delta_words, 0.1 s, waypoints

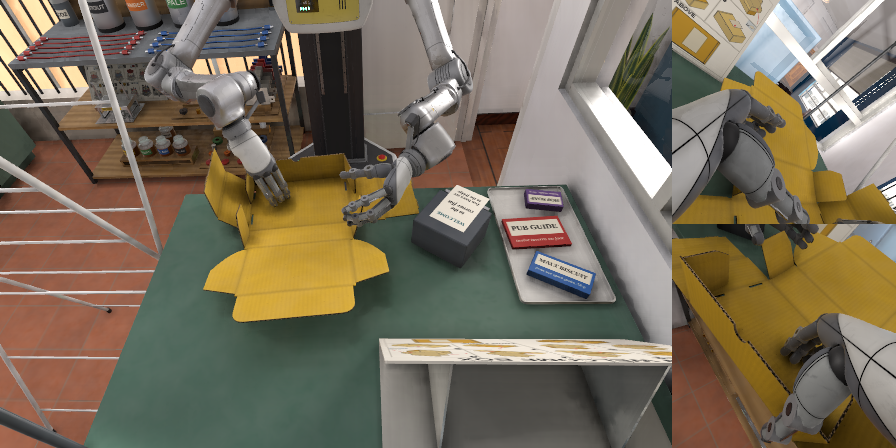R -202 663 740, 9 97 22, 49 15 -86, 85, tips 10 -1 134, 25 102 136, 7 98 135, -12 107 131. L -20 588 613, -99 14 -6, -6 -2 100, 104, tips 9 10 133, 25 -111 135, 6 -113 135, -11 -113 132. Base. Camera 690, -5 75 66, 100 7 0

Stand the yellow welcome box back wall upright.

R left 2 down 13 away 1 tipaway 3 tipleft 1 open 9t500502500i500500500m496523499r501494501 L down 14 tipaway 0 close 1t500500500i500498499m500500500r500500500 B500500500
